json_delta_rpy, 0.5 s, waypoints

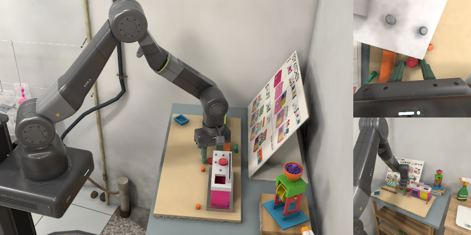R 547 205 29, 0 0 -100, -83 -55 0, 39. Base. Camera 803 -1018 1090, -24 78 -58, 95 30 0

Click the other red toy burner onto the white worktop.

{"arm": {"position": {"x": 0.4, "y": 0.2, "z": -0.4}, "grip": 0.00}}
